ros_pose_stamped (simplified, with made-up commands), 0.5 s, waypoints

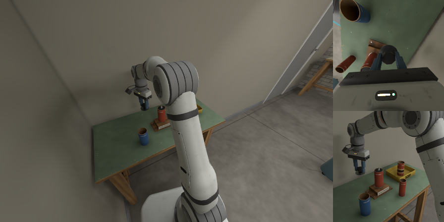R 612 144 181, 1 0 -100, 77 64 1, 37. Base. Camera 7 131 624, 75 -17 -64, -22 -97 0
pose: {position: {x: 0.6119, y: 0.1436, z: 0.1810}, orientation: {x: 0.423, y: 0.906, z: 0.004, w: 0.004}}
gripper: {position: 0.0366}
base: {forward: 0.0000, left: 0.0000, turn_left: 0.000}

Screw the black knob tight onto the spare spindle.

pose: {position: {x: 0.5974, y: 0.0630, z: 0.2209}, orientation: {x: 0.243, y: 0.970, z: 0.002, w: 0.005}}
gripper: {position: 0.0273}
base: {forward: -0.0002, left: 0.0000, turn_left: 0.000}
